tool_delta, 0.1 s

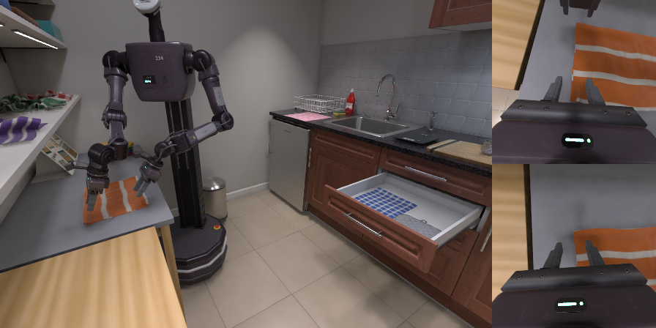R -610 487 778, -35 92 -18, -56 -5 83, 45. L -467 487 877, -54 78 -32, -56 -5 83, 45. Base. Camera 1356, -1 39 92, 100 2 0

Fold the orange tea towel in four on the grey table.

R494499517 L489499514500500500501 B500500500
